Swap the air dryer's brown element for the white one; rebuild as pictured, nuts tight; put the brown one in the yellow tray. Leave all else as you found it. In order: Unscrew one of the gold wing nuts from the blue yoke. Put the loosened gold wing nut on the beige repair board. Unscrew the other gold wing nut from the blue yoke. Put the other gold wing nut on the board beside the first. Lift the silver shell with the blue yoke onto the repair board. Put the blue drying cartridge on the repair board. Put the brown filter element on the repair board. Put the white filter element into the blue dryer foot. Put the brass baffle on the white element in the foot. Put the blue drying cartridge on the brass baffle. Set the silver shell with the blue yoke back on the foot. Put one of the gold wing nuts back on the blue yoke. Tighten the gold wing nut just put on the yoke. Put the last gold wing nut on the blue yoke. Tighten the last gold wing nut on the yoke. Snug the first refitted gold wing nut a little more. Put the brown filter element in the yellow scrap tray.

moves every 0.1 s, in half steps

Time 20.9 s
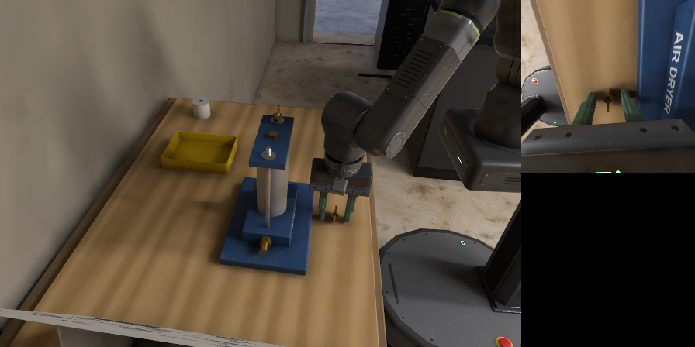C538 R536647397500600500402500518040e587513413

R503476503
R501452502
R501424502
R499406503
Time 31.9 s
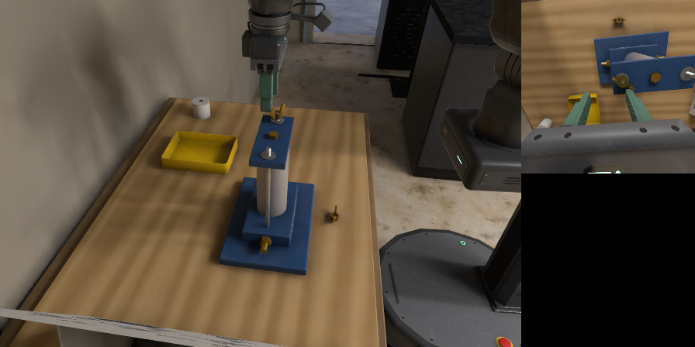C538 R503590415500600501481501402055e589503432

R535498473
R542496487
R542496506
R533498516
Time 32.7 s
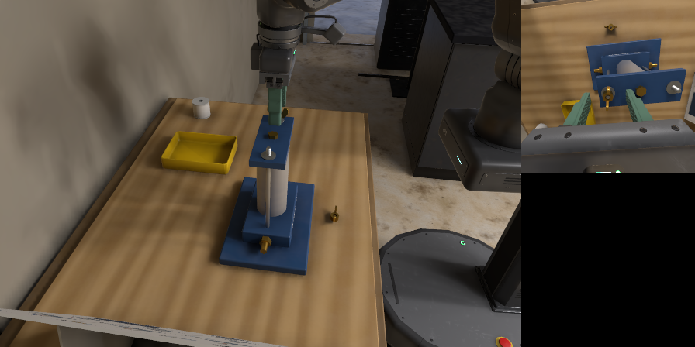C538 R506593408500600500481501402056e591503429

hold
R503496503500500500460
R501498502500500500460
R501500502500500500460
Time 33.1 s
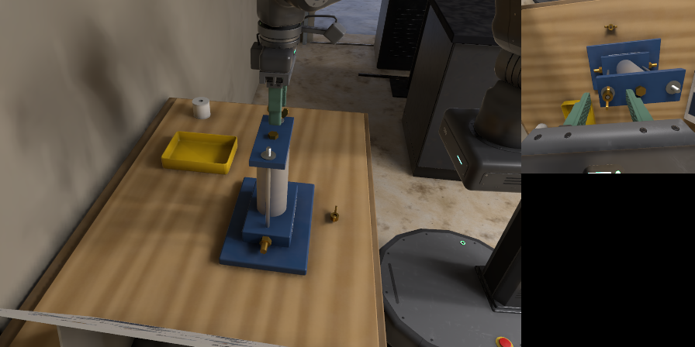C538 R506592408500600500481500402055e591503429

hold
R503498503500500500460
R503496501500500500476
hold
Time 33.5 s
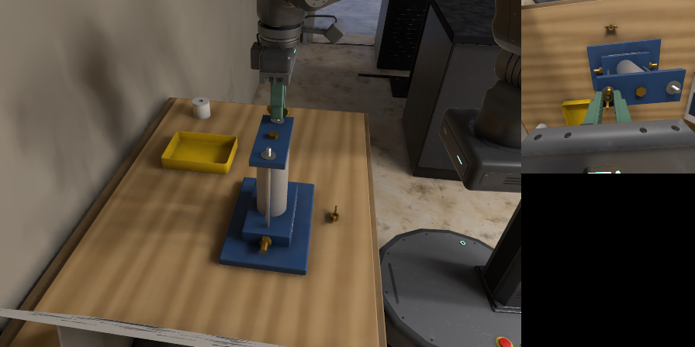C538 R506592408500600501481501402017e591503429

R503498501
hold
hold
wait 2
R503484501
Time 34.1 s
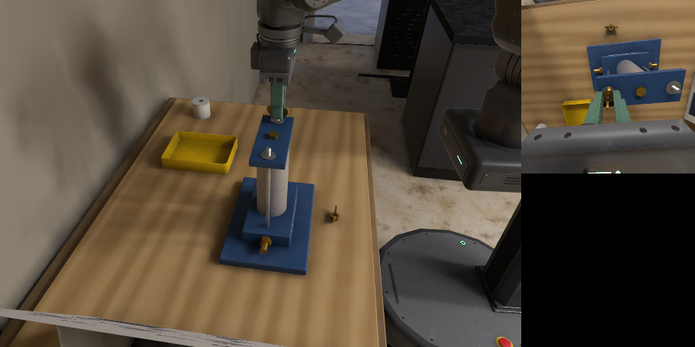C538 R506592408500600501481501402016e591503429

R503470501
R507460502
R515462501498502501500
R536478500500508500500
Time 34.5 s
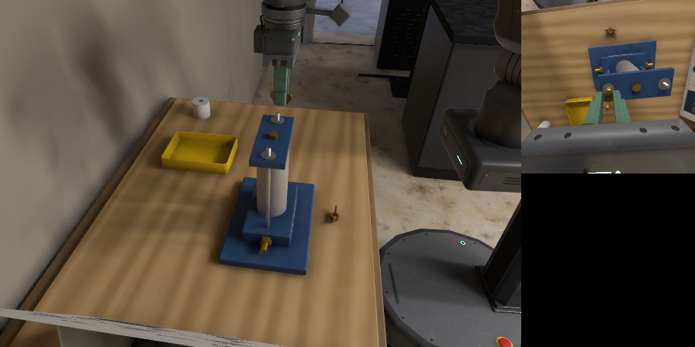C538 R508585408500600500480500402016e594501430

R559498498500514500500
R576520499500522500500
R585536500500530500500
R580552499500536500500
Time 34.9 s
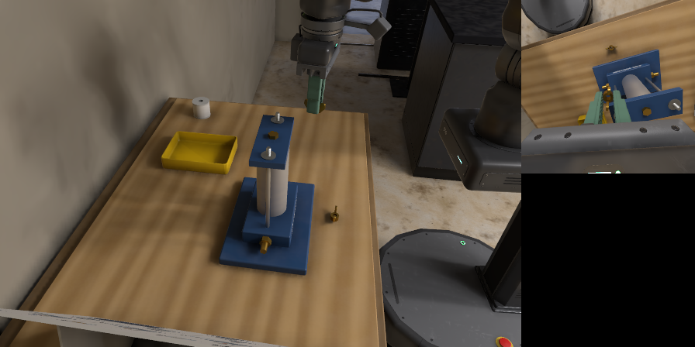C538 R522589407500600500465500406016e604495432

R575562501500538500500
R563572503500536500500
R553580507500536500500
R539586507500536500500
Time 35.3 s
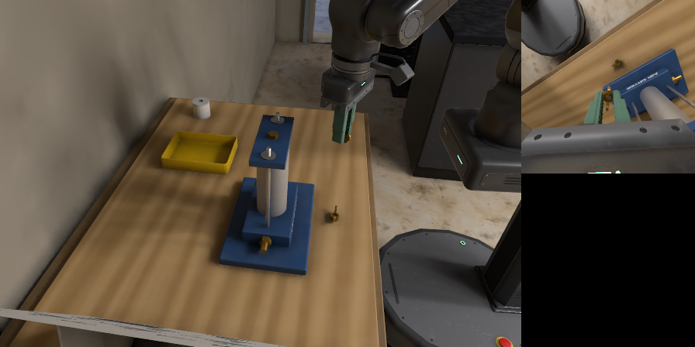C538 R537607407500600501437501422016e608493431

R527590510498536501500
R514594510498536501500
R506594511500536500500
R499596509500532500500
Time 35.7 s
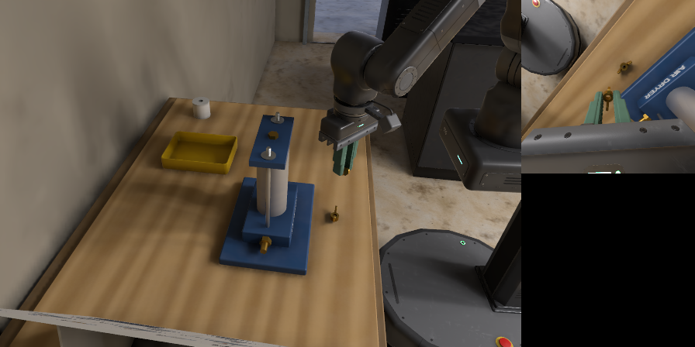C538 R539626409500600501421501439016e600499426

R494594508498526501500
R496580506498516501500
R499562503500508500500
R503538501
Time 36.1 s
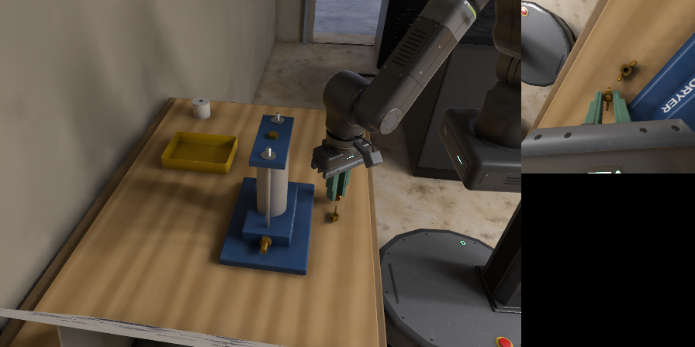C538 R538645409501600500413501451016e589508421

R503520501
hold
R503500501
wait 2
R501498502500500500525
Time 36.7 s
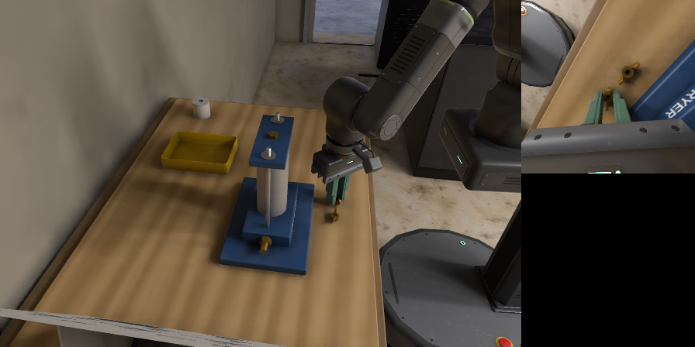C538 R539647409501600500413501451016e587510419

hold
hold
hold
hold
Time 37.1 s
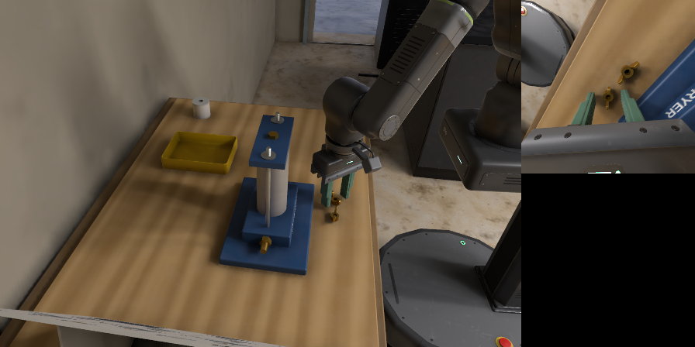C538 R538647409501600500413501451041e587510420

hold
R503496501
R503484501
R503466501501500502532
R503438501499502503500
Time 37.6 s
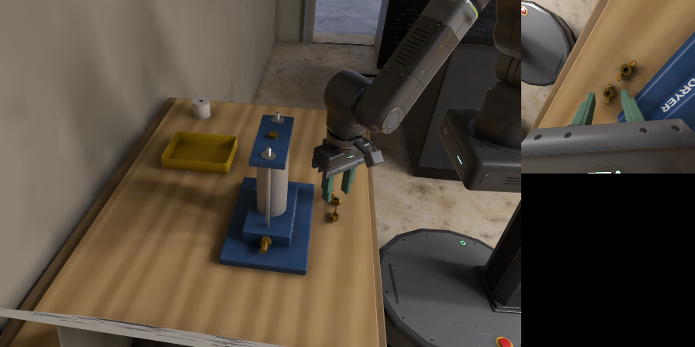C538 R538642409500600501413500451041e589508421

R503414501498506501500
R498398501500516500500
R497394497500526500500
R495392493500532500500
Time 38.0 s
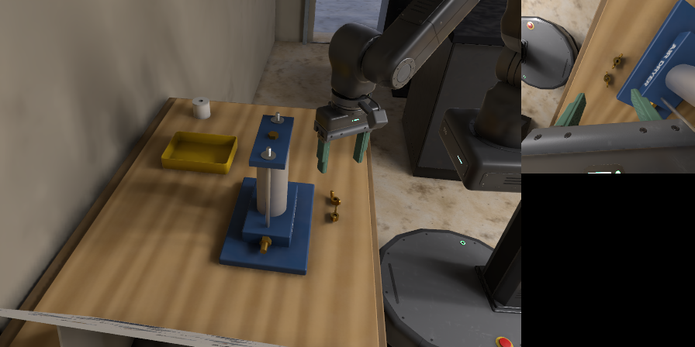C538 R538623409500600500408500461073e601498427

R490392491499532498500
R481396483499532498500
R469400479500532500500
R455410474502532499500
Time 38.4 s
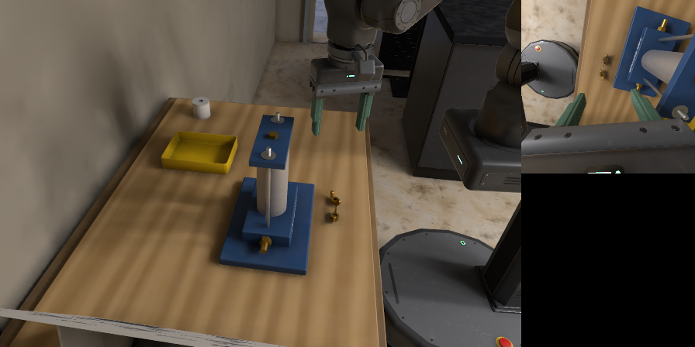C538 R532597405500600500401500488073e608493432

R438424469500532500500
R420446467500532500500
R410464466500532500500
R409482471500526500500
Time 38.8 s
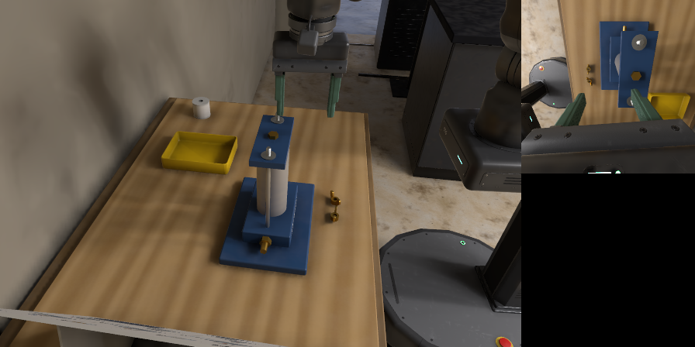C538 R515586397501600500401501512073e600498428

R420496477500518500500
R445510488500510500500
R473520495
R491536499499500503500
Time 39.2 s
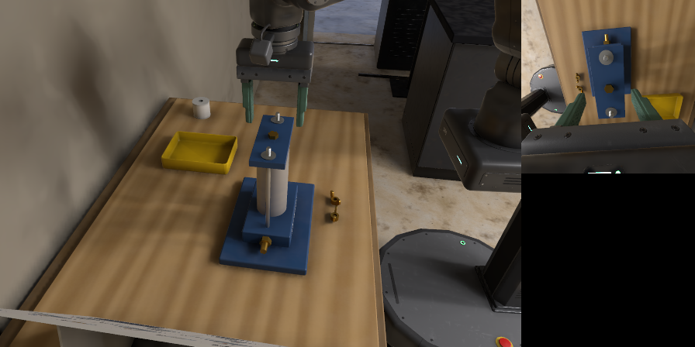C538 R504589395501600500402501518073e589507423

R500554500
R502564499
R502562499
R502550499
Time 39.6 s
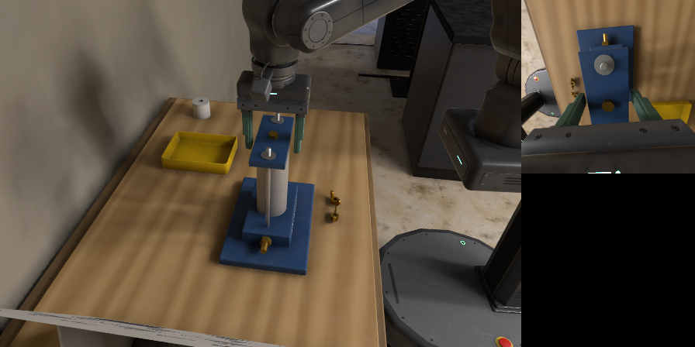C538 R504603394501600500402501518073e586510422

R503536501
R503518501
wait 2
R503498501500500500460
R503498501500500500460
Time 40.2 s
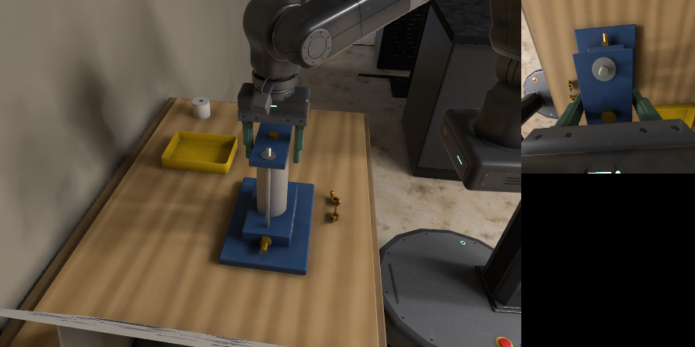C538 R504607394500600500402500518073e585511421

R503498501500500500460
hold
R503498501500500500460
R503498501500500500490
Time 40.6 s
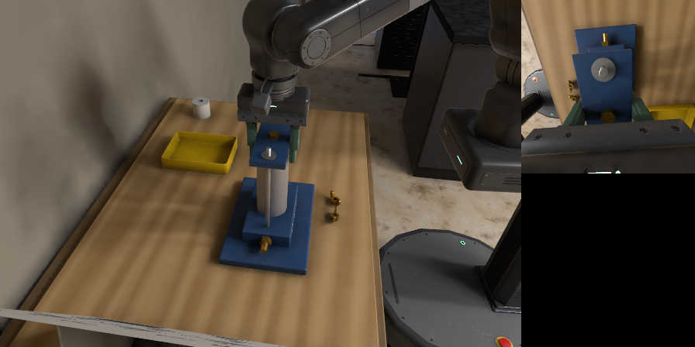C538 R504607394501600500402501518058e585511421

R503498503500500500490
R503498503500500500490
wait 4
R503490501
R503482501
R501464502
R501446502
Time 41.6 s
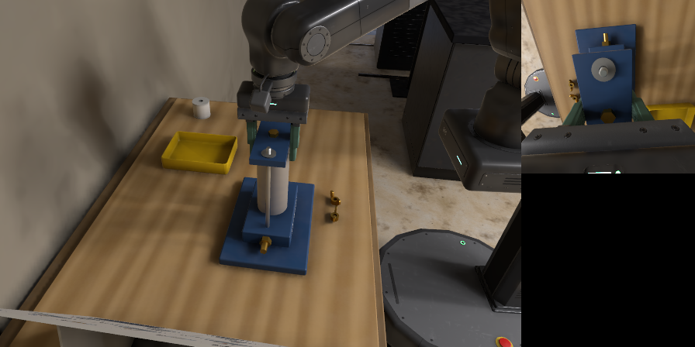C538 R504605394501600500402501518058e585510421

R503424503
R503414501
R503412501
R501414502
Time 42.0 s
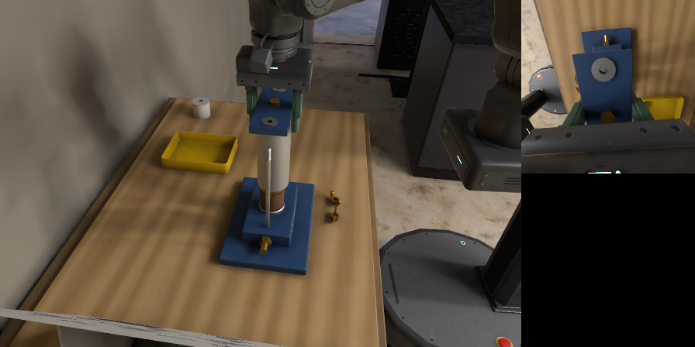C538 R504589394501600500402501518058e589507423

R501414502
R503420501
R503430501
R503442503
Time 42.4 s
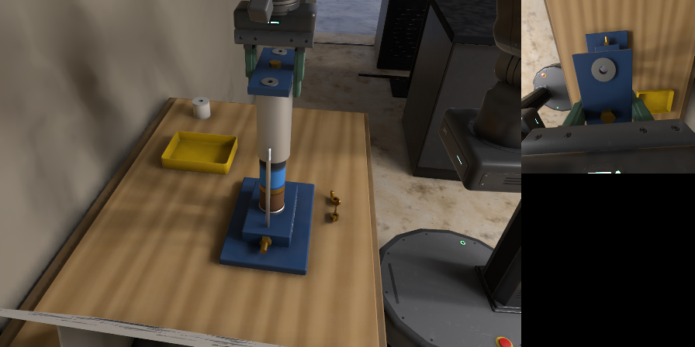C538 R504575394501600500402501518058e591505424

R501460504
R501472502
R503484501
hold
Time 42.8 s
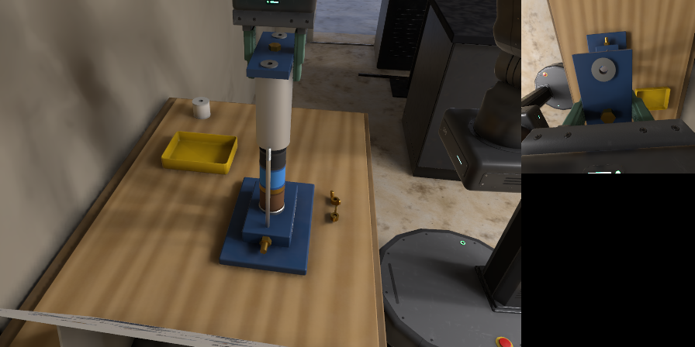C538 R504568394501600500402501518058e591505424

hold
hold
R511490502499500503500
R520488503
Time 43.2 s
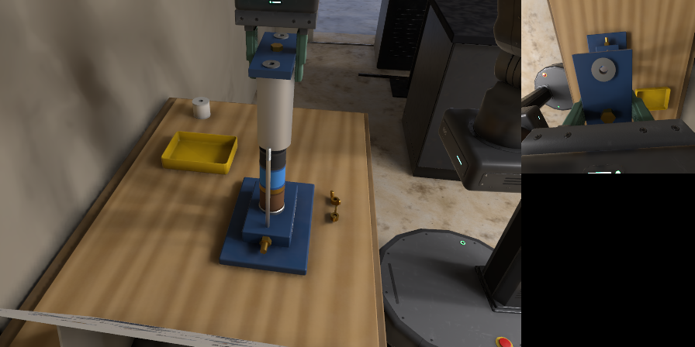C538 R504568394500600500402500518058e592504425

R538484512
R550484522
R562492537
R569506550
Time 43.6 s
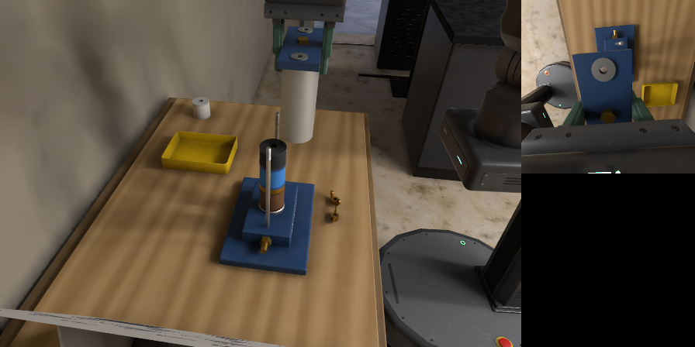C538 R514567398500600500402500518058e602497429

R567522557
R563532558
R558542556
R553550553
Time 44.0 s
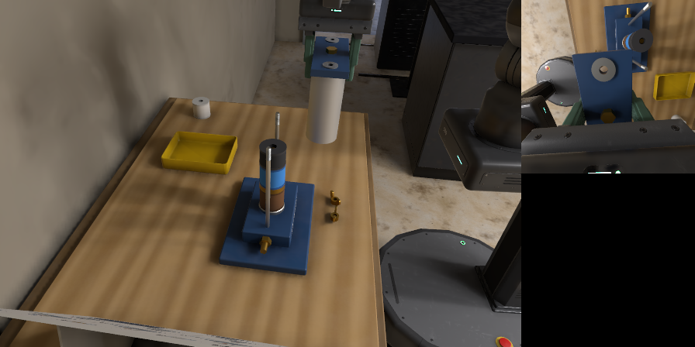C538 R529578411499600500402500518058e613490437

R548556551
R545560550
R542564547
R538568542
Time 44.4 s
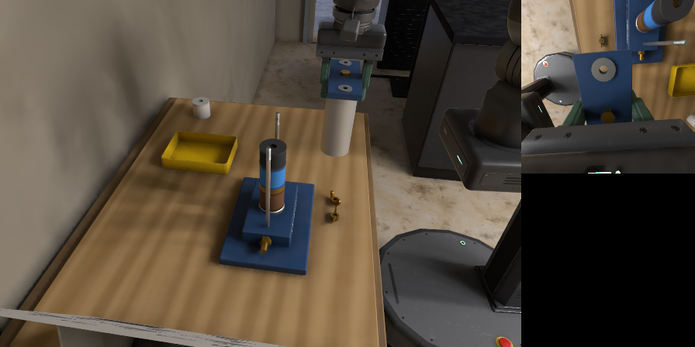C538 R537591420500600500402500518058e617488441

R535572539
R532572535
R525568527
R518562521
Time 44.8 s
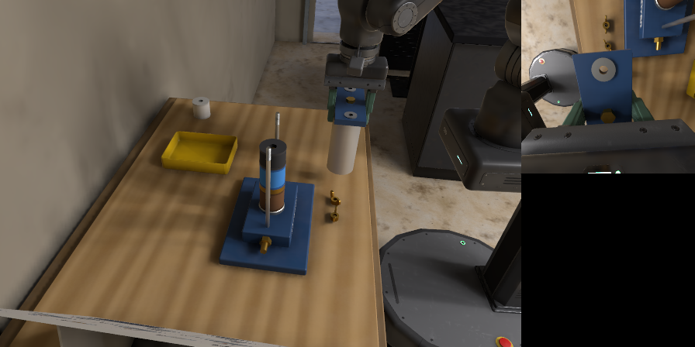C538 R543608427500600500402500518058e613490440

R513550512
R506534504
R504520501
R503510501
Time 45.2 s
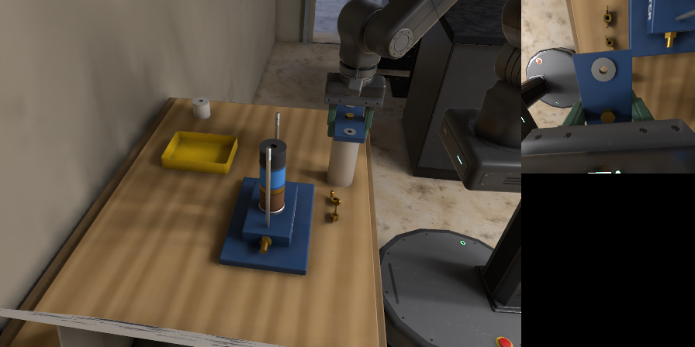C538 R544619429500600500402500518058e607492438

R503500501
hold
hold
R503492501
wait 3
R503498501500500500514
hold
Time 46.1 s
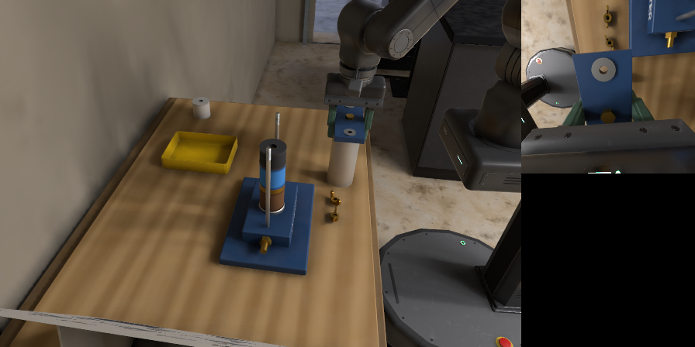C538 R544619429500600500402500518058e607492438

hold
hold
hold
hold
R501496502
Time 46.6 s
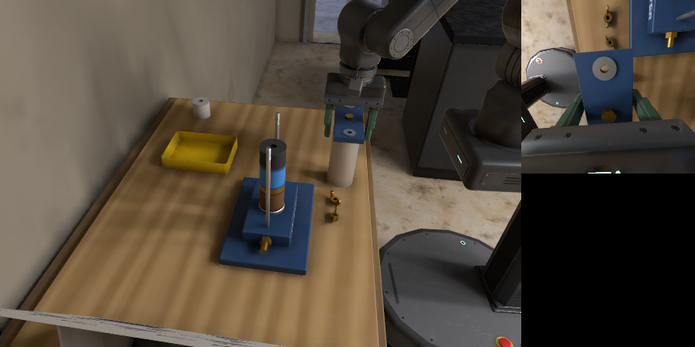C538 R545619429500600500402500518072e607492438

R501484502
R503462501
R503432501
R503412501500498500492
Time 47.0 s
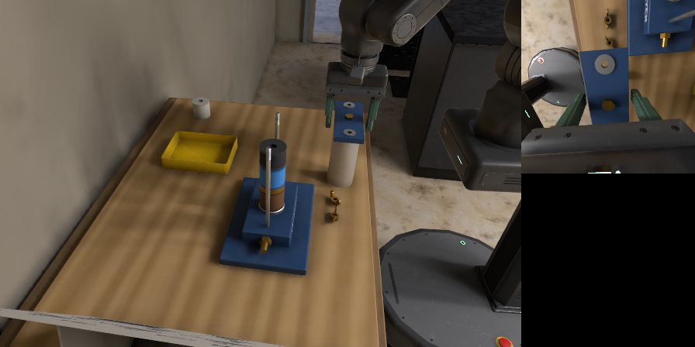C538 R544613429500600500402500518072e612490441

R498414501504494501500
R493428498510486499500
R485444493514476497500
R479458488516470498500
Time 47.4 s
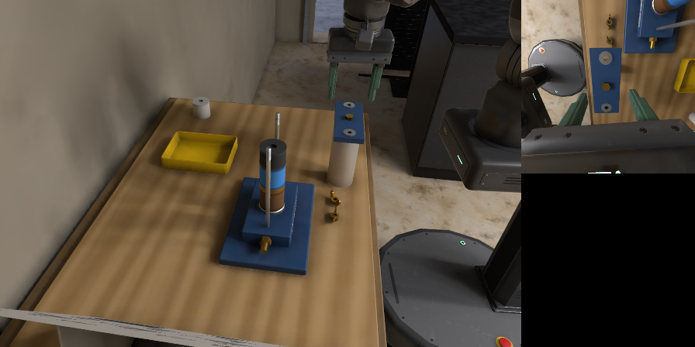C538 R543596428500600505401500510066e619487442

R475468483519468500500
R473478478520466502500
R473488471518466504500
R476494468518468504500
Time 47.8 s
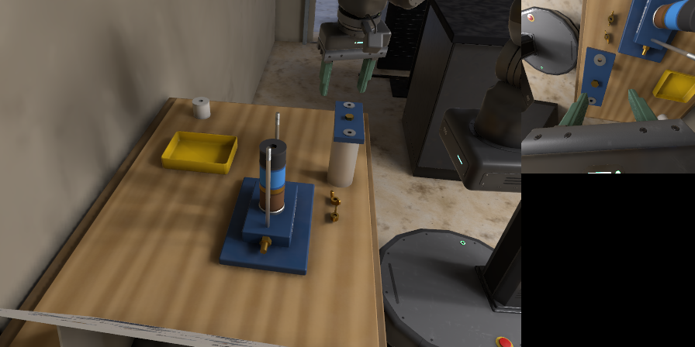C538 R537590423496598520402500482064e616489438

R478498468519468506500
R479504465517468507500
R482506462517468507500
R485510463516466509500
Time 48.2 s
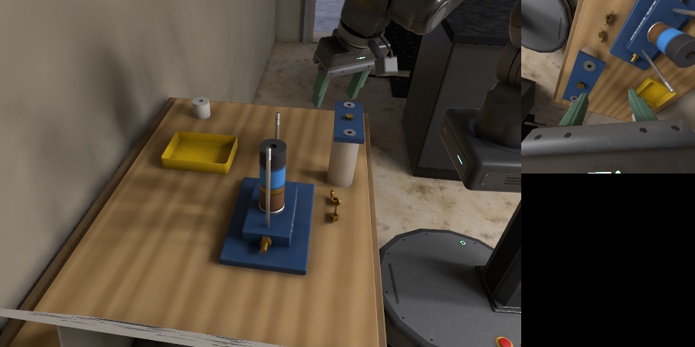C538 R532590415486594531409500459064e613491431

R485512463514466510500
R487512464514468510500
R489514462515468512500
R489514462515466514500
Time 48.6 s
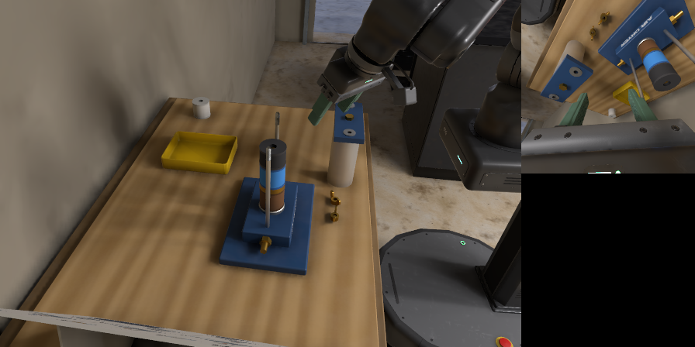C538 R528593407471588537422500438064e613493425

R490516461514466514500
R489518464512468515500
R489518464510468516500
R485520465510468516500
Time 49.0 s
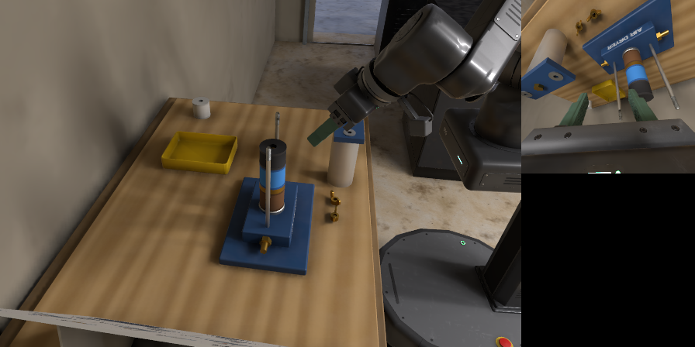C538 R526597399455582536437500422064e612495420

R484522466510466516500
R479526469508468516500
R470530477506470517500
R466532487505472515500
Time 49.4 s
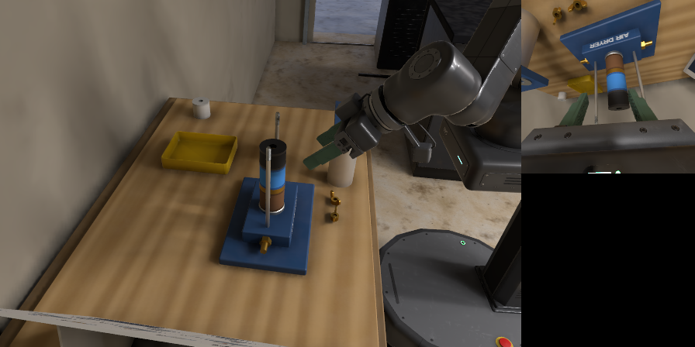C538 R520603391436572528460500408064e609498416

R467526497503482509500
R476518504499492504500
hold
R499500503
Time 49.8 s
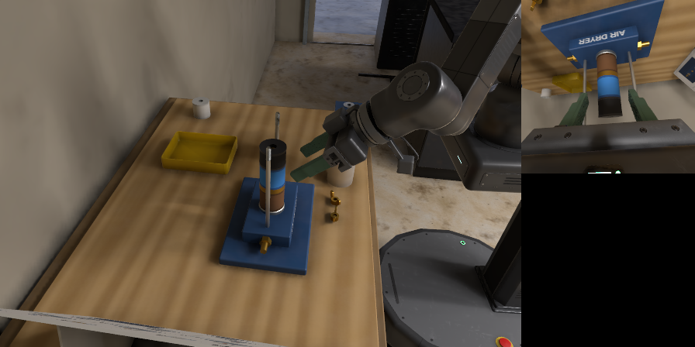C538 R515608391431568523468500405064e604501415

R501498502500500500500
R501498502
hold
R499498503
R491504505
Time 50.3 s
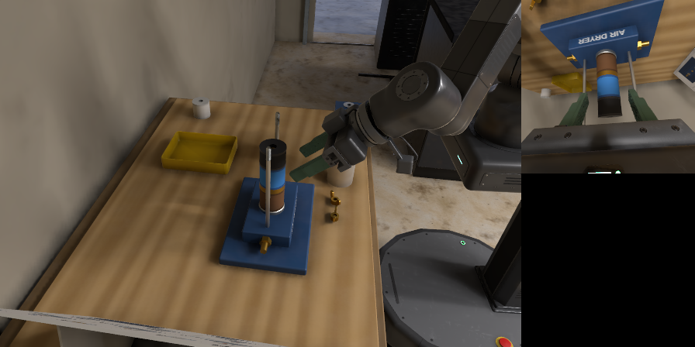C538 R514608391431568523468500405064e604501415

R482512509
R471520513
R463526515
R459526517
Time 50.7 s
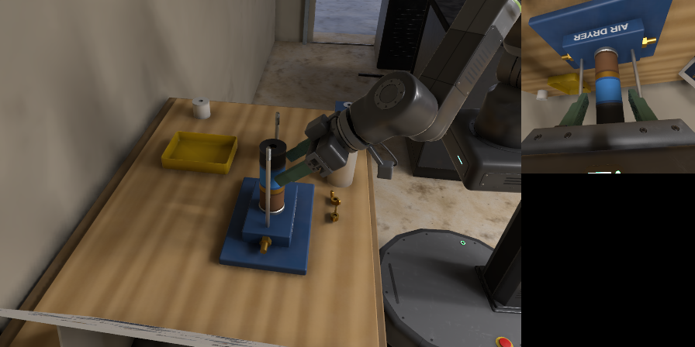C538 R508612393431569523468500405064e598504415

R463522515
R472518512
R483510506
R495502504
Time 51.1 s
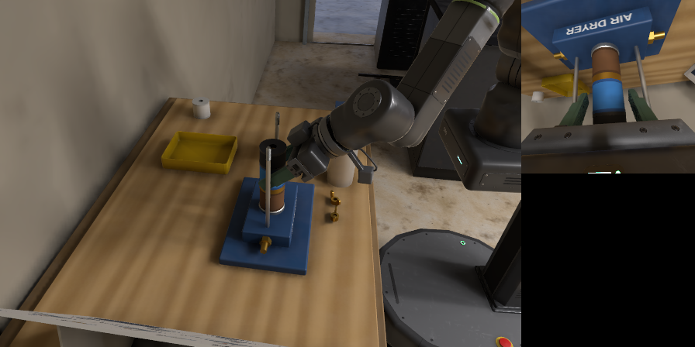C538 R502616395431569523468500405064e592508415

hold
R503498501
R501498502500500500460
R503498501500500500460
R503498501501500502460
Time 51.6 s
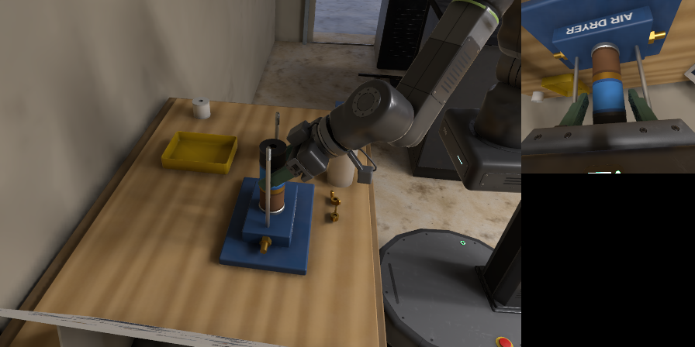C538 R502616395431569523468500405064e592508415

hold
R503500501500500500460
R503500503500500500490
R503498501500500500490
R501498502500500500490
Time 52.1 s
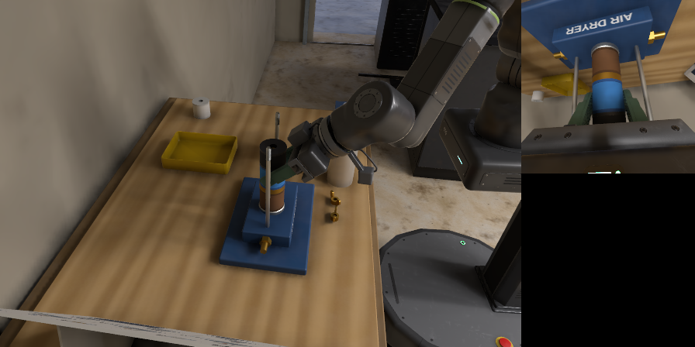C538 R502616395430568523468500405047e592508415

hold
hold
R503498503
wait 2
R503488501
R503476501
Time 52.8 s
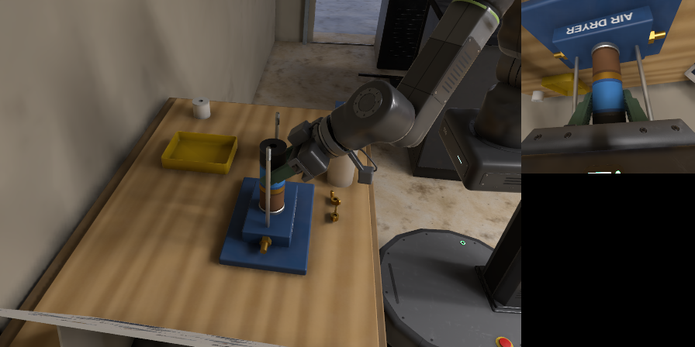C538 R502616395430568523468500405046e593508415

R503452501
R501432502500500500500
R501420502
R503420501
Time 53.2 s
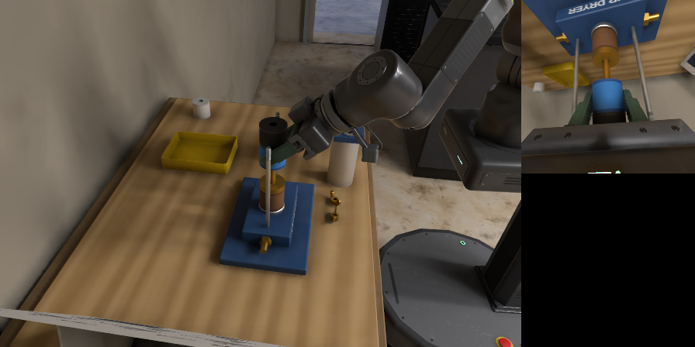C538 R502603395431568523469500405046e599502418

R506434500
R510452499
R522476496
R538496489
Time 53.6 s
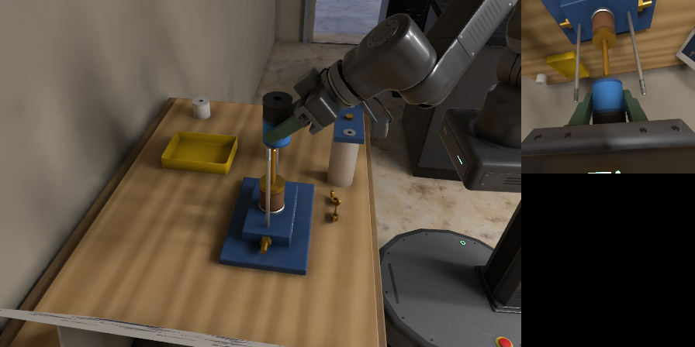C538 R504593394431568523469500405046e605498421

R555518476
R566536466
R567552455
R563562446
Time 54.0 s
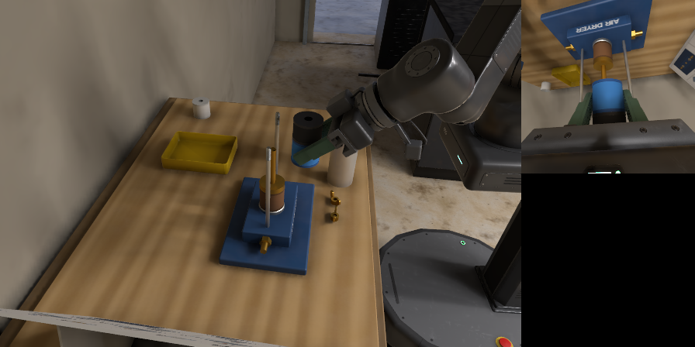C538 R517600387430568523468500405046e608499416

R555570440
R546574437
R535576432
R528576431
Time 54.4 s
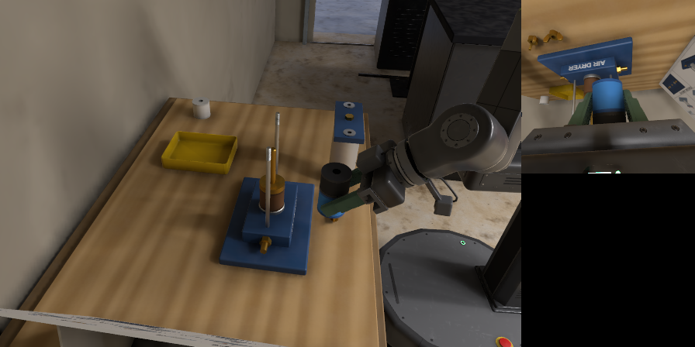C538 R526614374430568523468500405046e607507402

R520576429
R512576432
R505572443
R500564458
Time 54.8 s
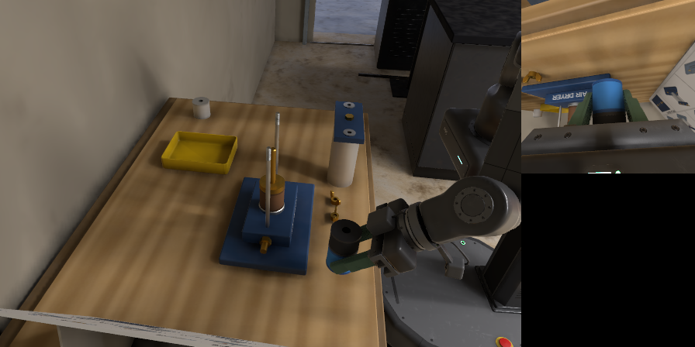C538 R529633358431568524468500405046e604521387

R498554477
R502542493
R502528499
R501516502
